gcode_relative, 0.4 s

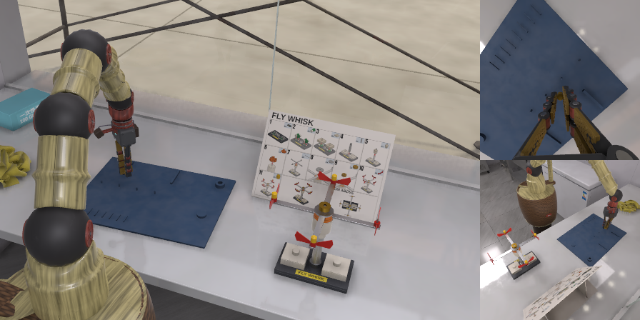R 663 268 71, 0 0 -100, 62 79 0, 12. Base. Camera -560 -587 1094, 78 29 -55, 37 -93 4

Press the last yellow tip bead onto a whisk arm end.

G91 G1 X-7.0 Y-50.0 Z78.1 A-0.1 B-0.3 C2.9 S6.6
